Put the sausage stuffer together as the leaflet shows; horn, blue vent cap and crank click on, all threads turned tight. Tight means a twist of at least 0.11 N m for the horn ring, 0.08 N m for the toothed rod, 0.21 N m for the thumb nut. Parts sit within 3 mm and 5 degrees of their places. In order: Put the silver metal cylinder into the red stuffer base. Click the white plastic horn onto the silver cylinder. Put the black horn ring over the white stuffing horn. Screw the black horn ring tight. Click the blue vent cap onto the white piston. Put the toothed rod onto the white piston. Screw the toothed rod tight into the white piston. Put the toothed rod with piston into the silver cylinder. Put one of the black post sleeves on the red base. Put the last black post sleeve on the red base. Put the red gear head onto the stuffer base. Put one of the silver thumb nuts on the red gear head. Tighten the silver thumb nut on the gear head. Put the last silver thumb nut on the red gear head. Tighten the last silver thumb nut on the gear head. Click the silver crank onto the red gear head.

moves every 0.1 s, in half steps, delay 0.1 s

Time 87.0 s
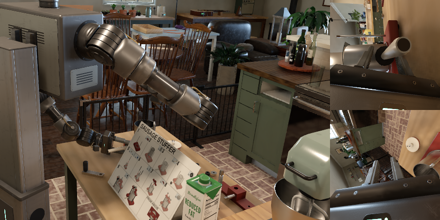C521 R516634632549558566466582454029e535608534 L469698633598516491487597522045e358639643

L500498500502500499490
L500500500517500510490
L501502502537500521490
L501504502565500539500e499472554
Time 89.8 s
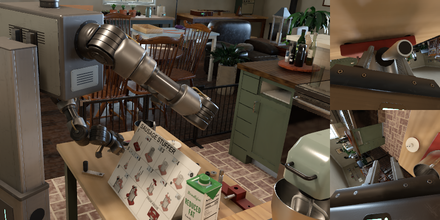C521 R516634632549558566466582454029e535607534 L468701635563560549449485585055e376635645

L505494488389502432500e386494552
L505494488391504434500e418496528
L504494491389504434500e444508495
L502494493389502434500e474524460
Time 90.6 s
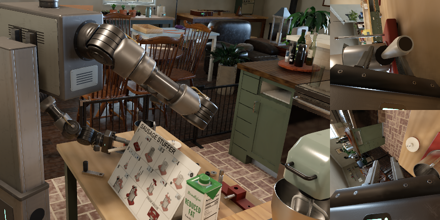C521 R516634632549558566466582454029e535608534 L470698633598516491487597522055e358640642

hold
hold
hold
L500500500500500500460
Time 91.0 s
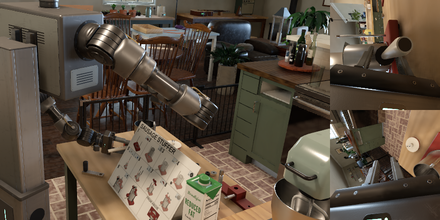C521 R516634632549558566466582454029e535608534 L470698633598515490487597522055e358640642

L500500500500500500460
L500500500500500500460
hold
hold
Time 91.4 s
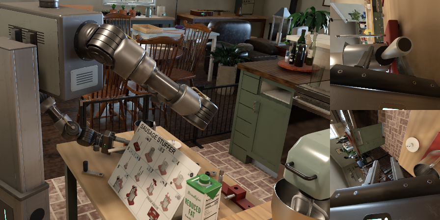C521 R516634632549558566466582454029e535608534 L470698633598515490487597522052e358640642

L500498500500500500460
L500498500500500500490
L500498500500500500490
L500500500507500504490
L500502500525500516500
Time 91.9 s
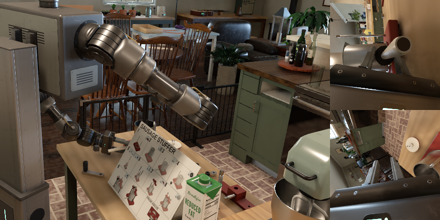C521 R516634632549558566466582454029e535608534 L470698633598516490487597522045e358639643

L501504502551500531500e495476547
L499506502578500548500
L497506505598500559500e523474543
L496506507606502563500
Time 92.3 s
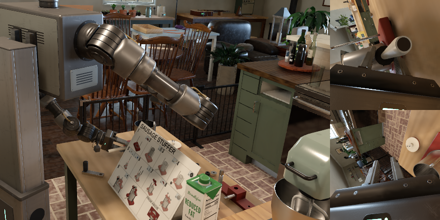C521 R516634632549558566466582454029e535608534 L470699633592539502466576556045e358635651

L494504508608502565500e573498487
L494502508609500566500e602506458
L494502508609500566500e634504432
L494502508607500567500e652500406
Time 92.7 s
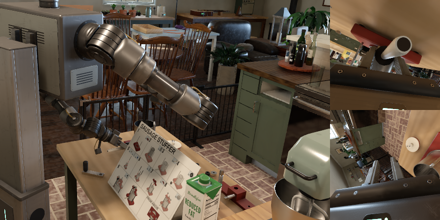C521 R516634632549558566466582454029e535608534 L468700635569561539449503586045e376635645

L495498506601500562500e646494387
L497496505581500551500
L501496504558500535500e568494418
L501496502530500518500
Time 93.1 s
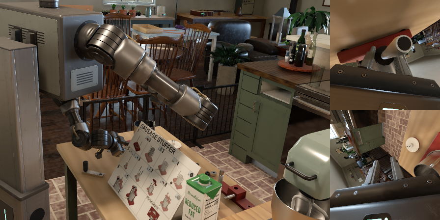C521 R516634632549558566466582454029e535608534 L467700636548547574460437566045e398634626

hold
L502498501
hold
L502498501499500498510
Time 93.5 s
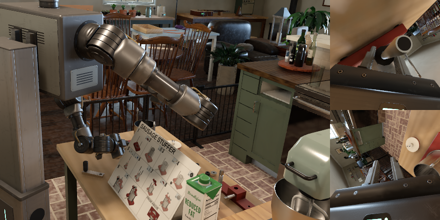C521 R516634633549558566466582454029e535608534 L468699636546543578464429561045e399634624

hold
L500498500
hold
L499502498498500499500
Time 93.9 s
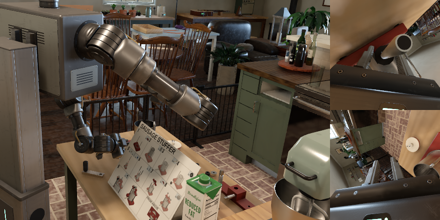C521 R516634632549558566466582454029e535608534 L468699636546543578463430561055e399634624

L499506498468500482500
L501508496430500460500
L503504497404500440500e369508623
L505498496393500431500
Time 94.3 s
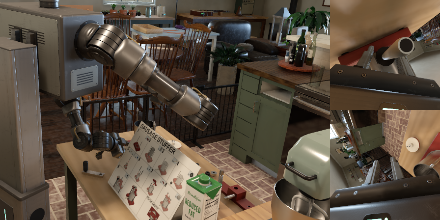C521 R516634632549558566466582454029e535608534 L468701635553556564454455577055e387635638

L507494494390500430500e348500587
L506492492388502430500e371494564
L505492490389502432500e403492540
L503494489389502432500e430500510
